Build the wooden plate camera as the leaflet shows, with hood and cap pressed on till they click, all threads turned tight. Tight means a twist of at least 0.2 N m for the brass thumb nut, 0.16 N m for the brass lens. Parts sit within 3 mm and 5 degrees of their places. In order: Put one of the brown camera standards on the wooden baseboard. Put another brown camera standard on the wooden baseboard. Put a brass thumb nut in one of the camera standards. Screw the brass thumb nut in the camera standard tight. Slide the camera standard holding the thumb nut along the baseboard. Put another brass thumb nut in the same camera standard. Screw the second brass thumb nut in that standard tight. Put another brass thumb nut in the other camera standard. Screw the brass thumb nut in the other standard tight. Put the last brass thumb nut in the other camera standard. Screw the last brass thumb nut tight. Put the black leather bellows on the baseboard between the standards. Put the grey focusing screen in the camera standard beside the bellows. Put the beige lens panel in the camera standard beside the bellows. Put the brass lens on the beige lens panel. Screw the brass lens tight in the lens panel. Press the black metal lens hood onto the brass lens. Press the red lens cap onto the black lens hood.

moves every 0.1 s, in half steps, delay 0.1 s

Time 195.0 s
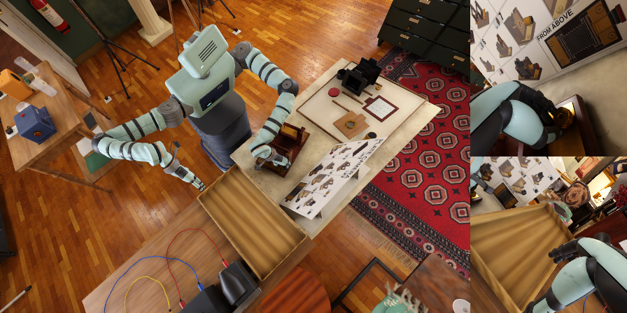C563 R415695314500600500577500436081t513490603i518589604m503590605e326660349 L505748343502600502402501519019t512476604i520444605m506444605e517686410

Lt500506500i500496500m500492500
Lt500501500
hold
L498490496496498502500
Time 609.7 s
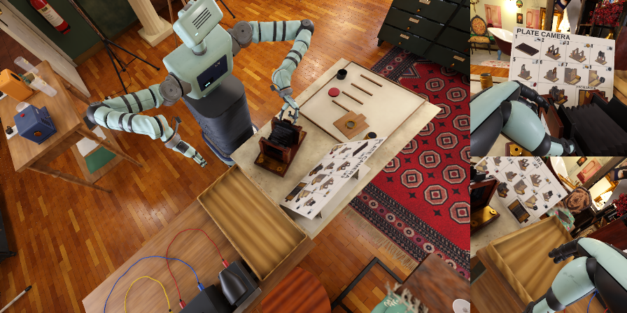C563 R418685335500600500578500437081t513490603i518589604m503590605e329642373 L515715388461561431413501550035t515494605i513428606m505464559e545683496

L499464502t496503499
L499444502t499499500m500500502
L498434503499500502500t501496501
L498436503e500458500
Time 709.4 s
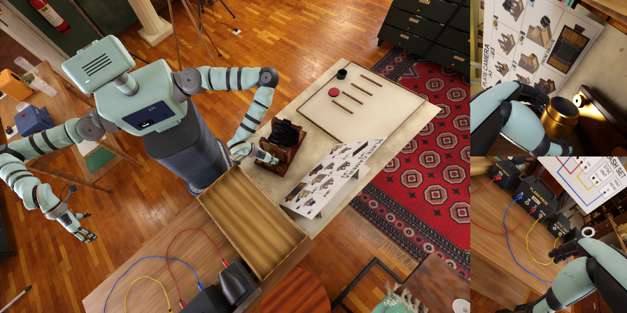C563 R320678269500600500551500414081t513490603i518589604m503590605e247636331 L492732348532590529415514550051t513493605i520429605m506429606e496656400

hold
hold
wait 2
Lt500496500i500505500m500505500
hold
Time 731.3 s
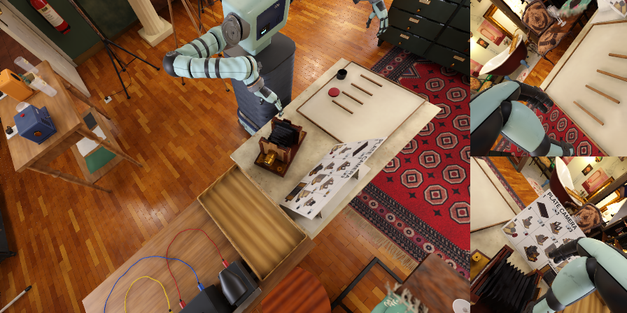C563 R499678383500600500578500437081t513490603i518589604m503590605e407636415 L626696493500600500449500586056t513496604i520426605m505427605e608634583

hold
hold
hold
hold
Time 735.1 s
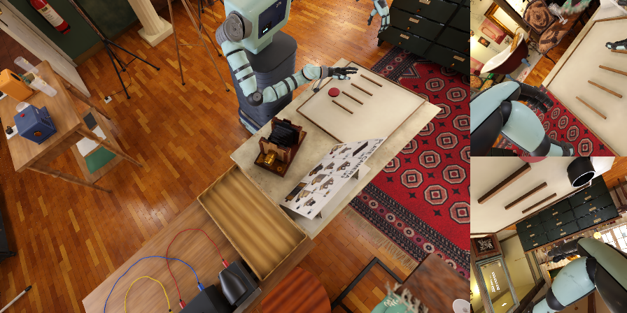C563 R597716447582491443556532576081t513490603i520589604m506590605e481707424 L628696495500600500448500586056t513496604i520426605m505427605e610634587

R496564655571514538500e569506564
R488546629553510532500e555502554
R486530599538508526500e542498541
R488516563524506518500e527496528
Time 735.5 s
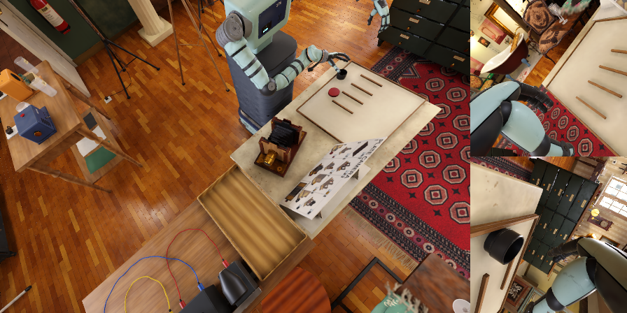C563 R597734480570546445560504580081t513490603i520589604m506590605e496710440 L628695495500600500448500586056t513496604i520426605m505427605e610634587

R492506531511502508500e513496512
hold
hold
hold
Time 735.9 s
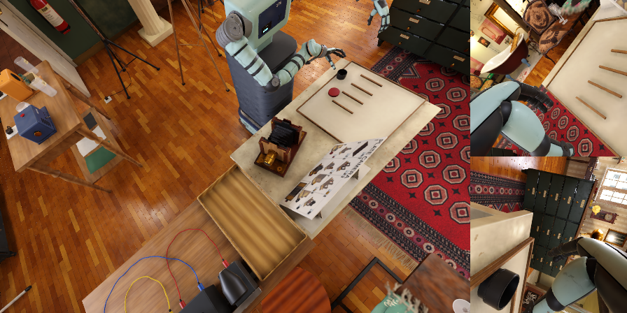C563 R595737489564557449562500578081t513490603i520589604m506590605e500710444 L628695495500600500448500586056t513496604i520426605m505427605e610634587

hold
R497496500
R496496499t500502501i500495501m500498500
R494494485t500504501i500493501m500495500
R489492472502500501500t500505501
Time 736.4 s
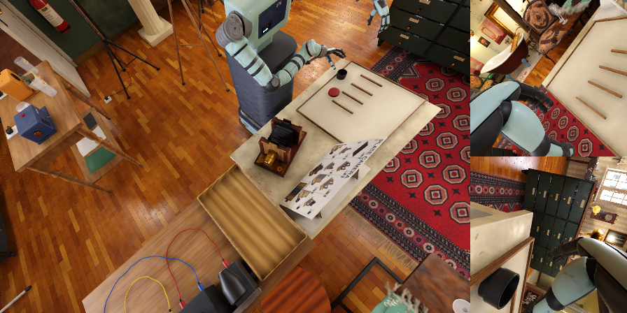C563 R595737489564557449562500578081t513490604i520586605m506589605e499710443 L628696495500600500448500586056t513496604i520426605m505427605e610634587

R491494478t500505501m500495500
R494496491m500496500
Rt500503500
Rt500501501i500498500
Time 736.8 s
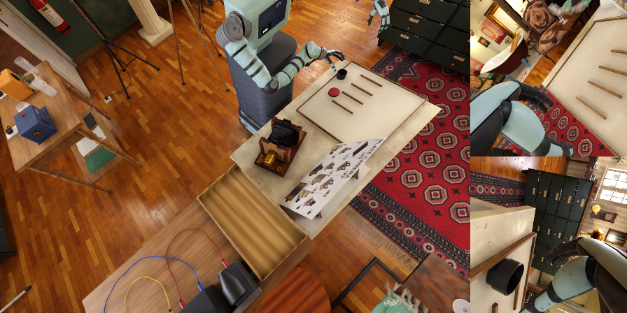C563 R594736485564558449562500578075t513495604i520582605m505583605e498709440 L628695495500600500448500586056t513496604i520426605m505427605e610634587

R499500502t500498499i500499500
R501518498t500501500i500498500m500497500
R504538495500500497500t500512502i500494501m500493500
R510548490t500501500i500501500m500499500
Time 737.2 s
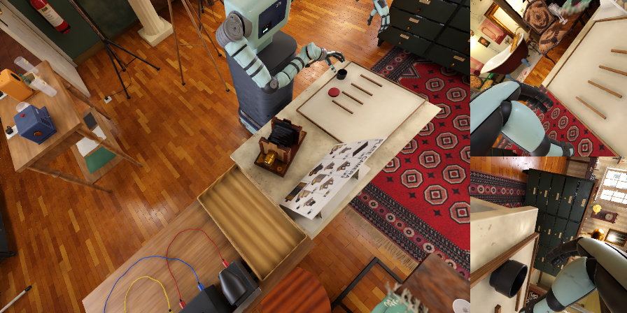C563 R595739485564558449562500578071t513497605i520580605m505580605e498710440 L628695495500600500448500586056t513496604i520426605m505427605e610634587

R515546486m500503500
R519536484
R519524482
R511510488500500500500
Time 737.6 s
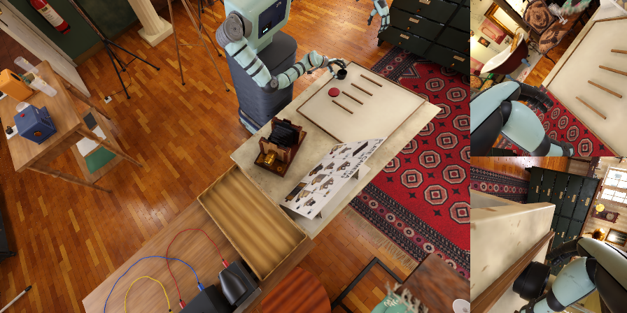C563 R599749482564557449562500578071t513498605i520581605m505581605e498711443 L628695495500600500448500586056t513496604i520426605m505427605e610634587

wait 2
Rt500501500i500498500m500498500
Rt500504500i500495500m500495500
hold
Ri500495500m500495500
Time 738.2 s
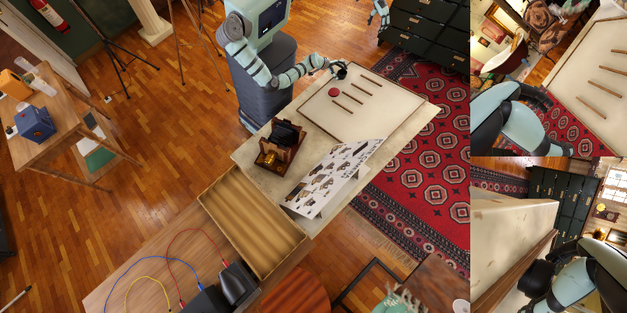C563 R600750481564557449562500578069t513498605i520579605m505580605e499711443 L628695495500600500448500586056t513496604i520426605m505427605e610634587

Rt500503500i500495500m500495500
Rt500503500i500495500m500495500
Ri500495500m500495500
Rt500503500i500495500m500495500
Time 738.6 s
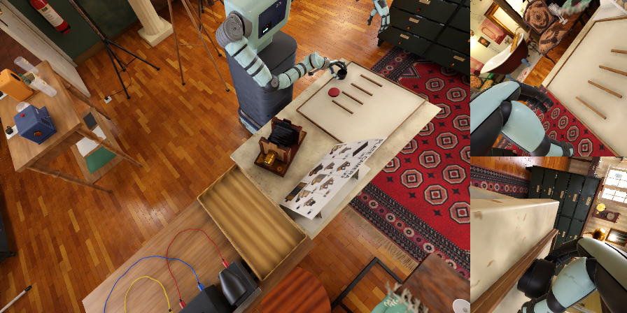C563 R600750481564557449562500578058t513502605i520573605m505574605e499711443 L628695495500600500448500586056t513496604i520426605m505427605e610634587

Rt500503500i500495500m500495500
Ri500495500m500495500
Rt500503500i500495500m500495500
Rt500498500i501500500m500495500
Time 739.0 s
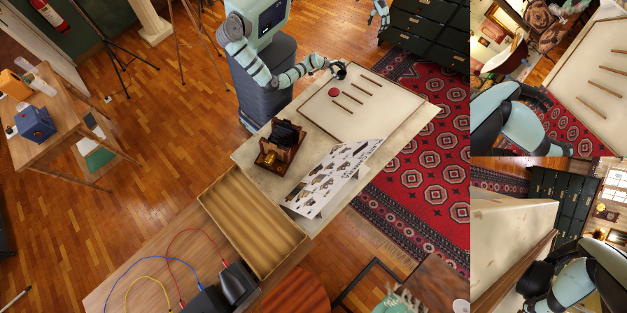C563 R600750481564557449562500578050t513505605i520567605m505568605e499711443 L628695495500600500448500586056t513496604i520426605m505427605e610634587

Rt500504500i500498500m500498500
Rt501523497i499490498m500491497
Rt503540491i498481496m499484495
Rt504544486i498478494m499480492
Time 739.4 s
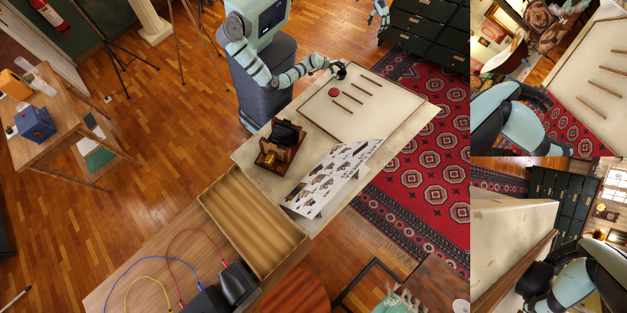C563 R600750481564557449562500578046t513507605i520565605m505565605e499711443 L628695495500600500448500586056t513496604i520426605m505427605e610634587

Rt503543487
Rt503544485i498476493m500477492
hold
hold
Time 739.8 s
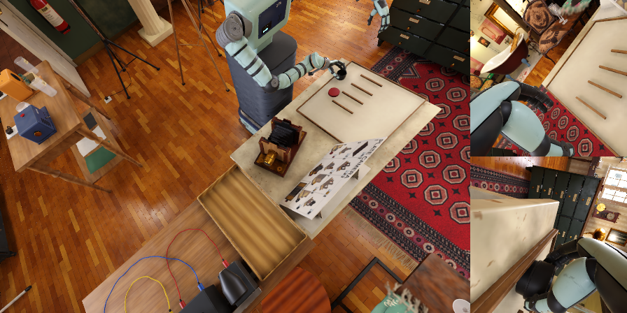C563 R600750481564557449562500578044t513508605i520565605m506565605e499711443 L628695495500600500448500586056t513496604i520426605m505427605e610634587

hold
Rt506544485
Rt505544485
hold
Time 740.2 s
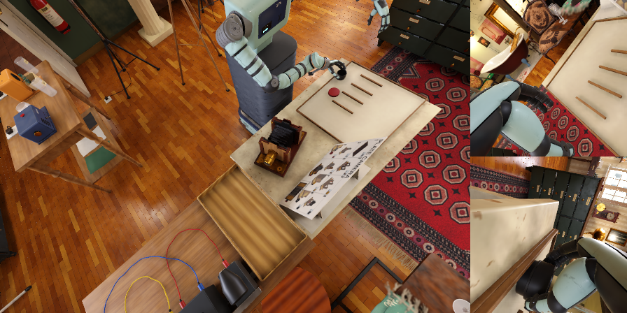C563 R600750481564557449562500578044t513508605i520565605m507565605e499711443 L628695495500600500448500586056t513496604i520426605m505427605e610634587

Rt503544485
Rt502544485
hold
hold
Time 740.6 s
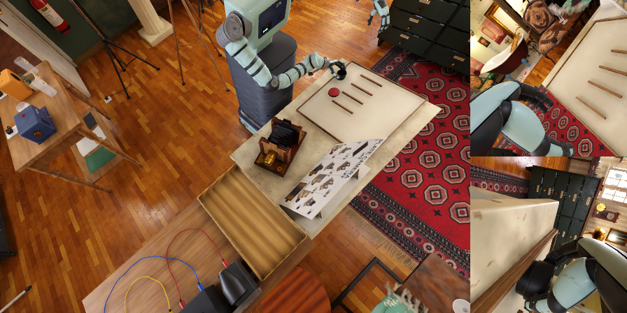C563 R600750481564557449562500578044t513508605i520565605m507565605e499711443 L628695495500600500448500586056t513496604i520426605m505427605e610634587

hold
hold
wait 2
R498496499
hold
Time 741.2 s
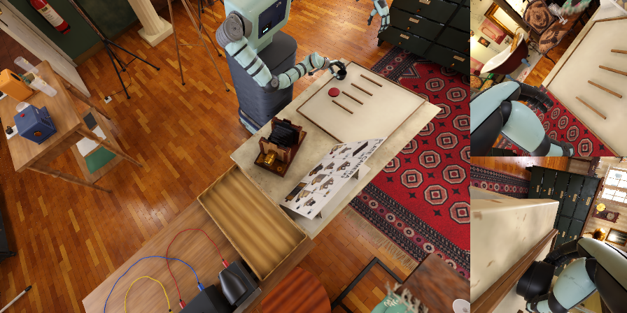C563 R600750481564557449562500578044t510508605i520564605m507565605e499711443 L628695495500600500448500586056t513496604i520426605m505427605e610634587

hold
hold
R497478500
R497458500
R497448500e512478481
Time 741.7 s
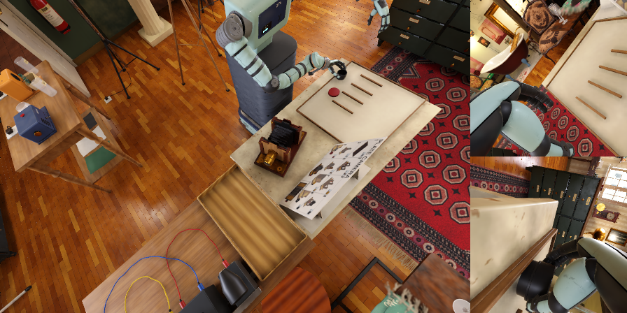C563 R600748481564557449562500578044t510508604i520564605m507565605e499710443 L628696495500600500448500586056t513496604i520426605m505427605e610634587

R498444499
R498448499
R497460500
R497476500
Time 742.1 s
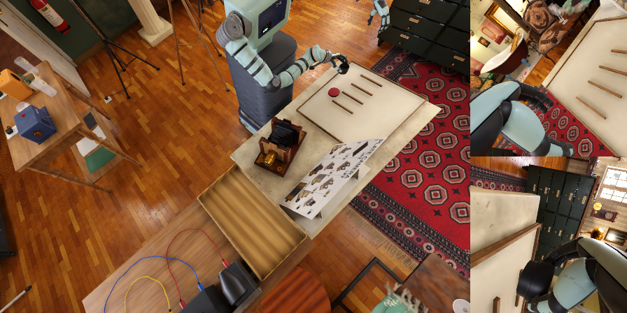C563 R600737480564557449562500578044t510508604i520564605m507565605e501706439 L628696495500600500448500586056t513496604i520426605m505427605e610634587

hold
hold
hold
B500496500
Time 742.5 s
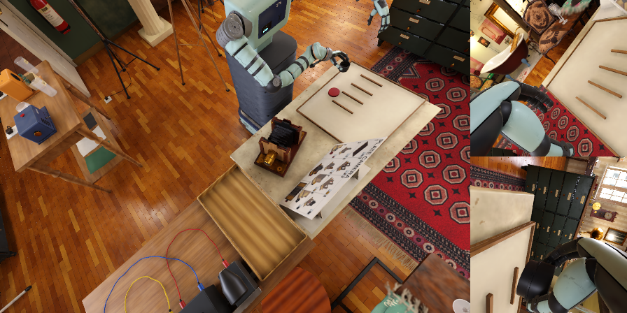C563 R600735481564557449562500578044t510508604i520564605m507565605e501705438 L628696495500600500448500586056t513496604i520426605m505427605e610634587

B500484500
B499469499
B498457498
B498450498
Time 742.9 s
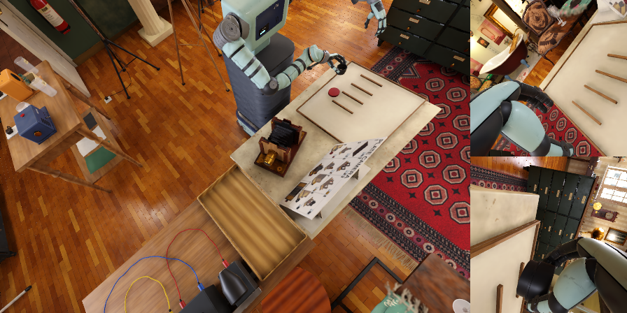C563 R593735475564557449562500578044t510508604i520564605m507565605e495705433 L622696490500600500449500586056t513496604i520426605m505427605e605634582

B499449499
B499455499
B499466499
B500481499
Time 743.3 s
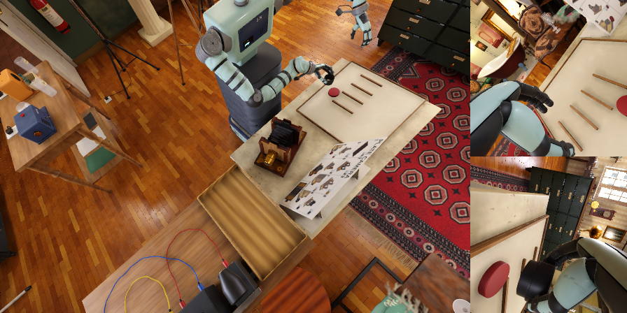C563 R575735460564557449563499578044t510508604i520564605m507565605e479705420 L603695474501600501449500586056t513496604i520426605m505427605e588634568

hold
hold
R502498504
hold
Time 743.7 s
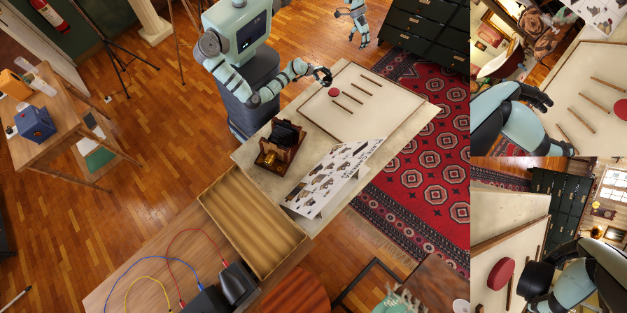C563 R574735459564557449563500578044t510508604i520564605m507565605e475705417 L602696473500600500449500586056t513496604i520426605m505427605e585634565

hold
hold
hold
hold
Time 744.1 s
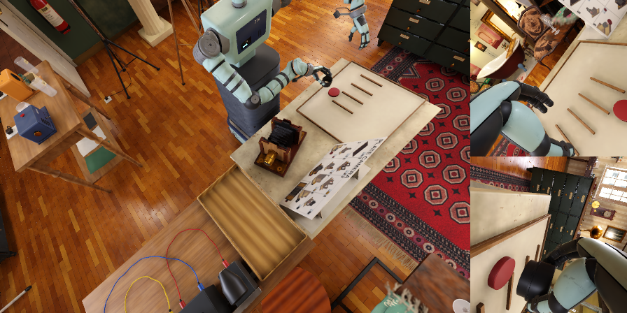C563 R574735458564557449563500578044t510508604i520564605m507565605e475705417 L602695473500600500449500586056t513496604i520426605m505427605e585634565

R499466502
R497432500
R496410499
R496396499
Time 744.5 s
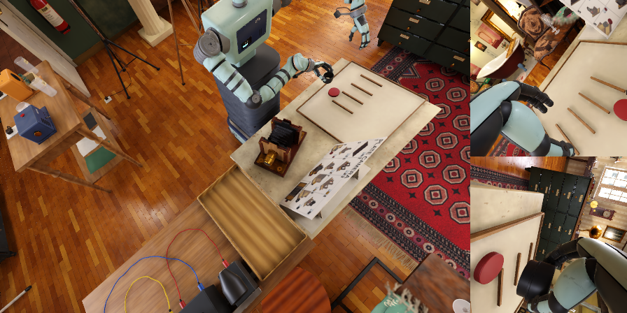C563 R574725459564557449563500578044t510508604i520564605m507565605e476703415 L602696473500600500449500586056t513496604i520426605m505427605e585634565

R497390498
R495388494502504501500e529450484 L497496500
R484396478505510506500
R470410460508516513500
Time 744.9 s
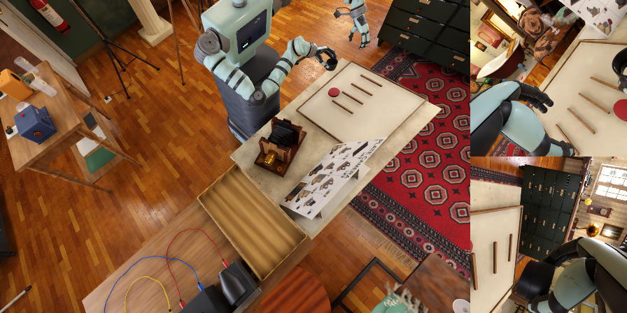C563 R574705458563558448563500577044t509508604i520564605m507565605e482694412 L602695473500600500449500586056t513496604i520426605m505427605e585634565

R459438442512522517500e498448459
R453466430516528519500e486454452
R451486426516530519500e477476460
R451494426517530520500e471490466
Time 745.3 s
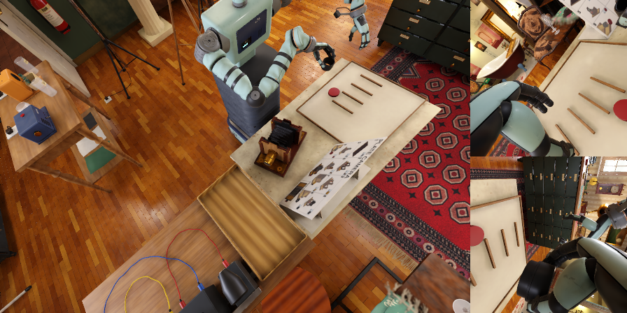C563 R564691444545571445576502565044t509508604i520564605m507565605e481684404 L602695473500600500449500586056t513496604i520426605m505427605e585634565

R452496424518530519500
R450496423518530519500
R449496424521528518500
R450496423522530517500
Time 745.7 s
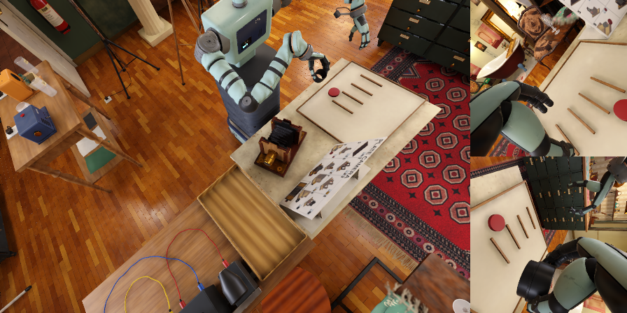C563 R555691429525581448586505550044t509508604i520564605m507565605e474682396 L602695473500600500449500586056t513496604i520426605m505427605e585634565

R450498423521530516500
R449498422522530514500
R449496422523530512500
R450496423523528512500e448490476
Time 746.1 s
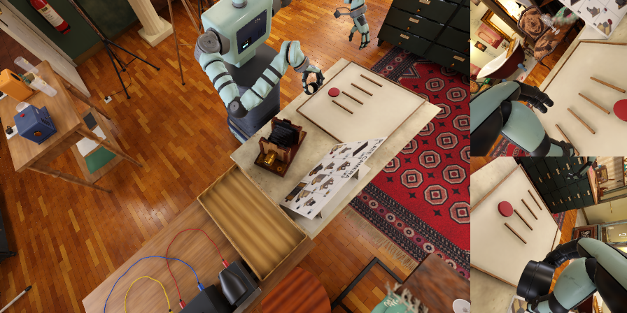C563 R542691411503592461595509529044t509508604i520564605m507565605e463678388 L602695473500600500449500586056t513496604i520426605m505427605e585634565

R449496424524528511500e447492480
R449498424524528508500e447490480
R448498423524528508500e448490483
R448496423524528508500e450490487
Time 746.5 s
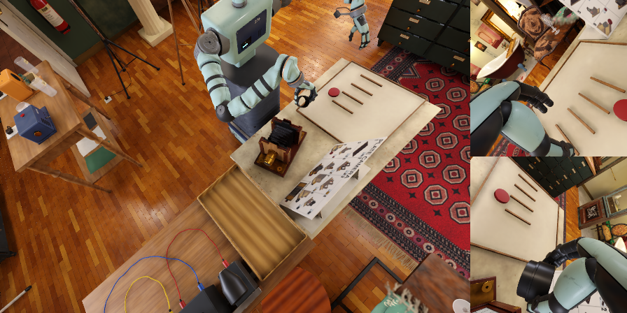C563 R531691394490597480599513511044t509508604i520564605m507565605e451676382 L602696473500600500449500586056t513496604i520426605m505427605e585634565

R448496423524528505500e451490488
R448498423525528504500e453492492
R448498423525528504500e456492495
R448496423523528502500e461492496
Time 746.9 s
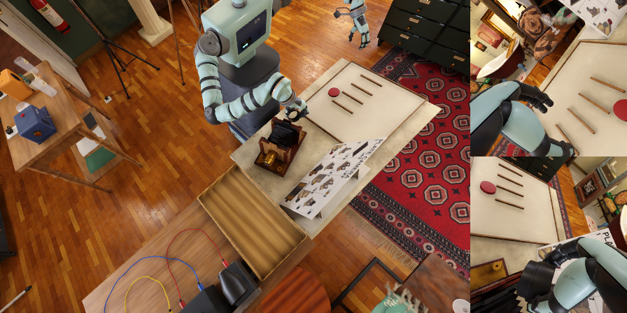C563 R522691379484599499599516495044t509508604i520564605m507565605e439674380 L602695473500600500449500586056t513496604i520426605m505427605e585634565

R446498425524528501500
R446498425526528499500
R446498425524528498500
R446498425525528496500e483496500
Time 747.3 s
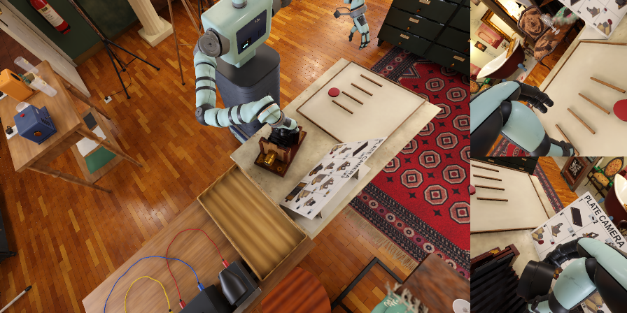C563 R511691363485596522595520477044t509508604i520564605m507565605e430672379 L602695473500600500449500586056t513496604i520426605m505427605e585634565

R446498425524528495500e492502501
R446500425524528495500e497498500
R445502426525528494500e501492498
R445506426523528492500
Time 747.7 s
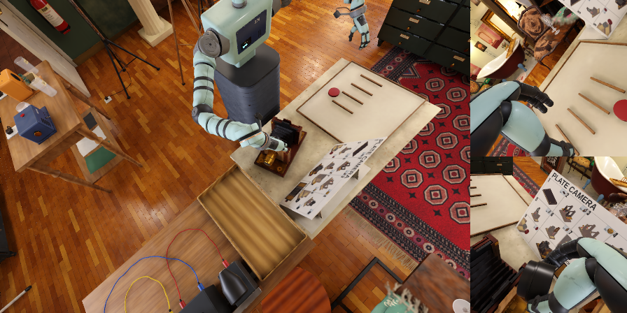C563 R500691346495590543589523462044t509508604i520564605m507565605e427671379 L602695473500600500449500586056t513496604i520426605m505427605e585634565

R448524429520526493500
R452548437518524493500
R469574462511516496500
R486588485504506498500
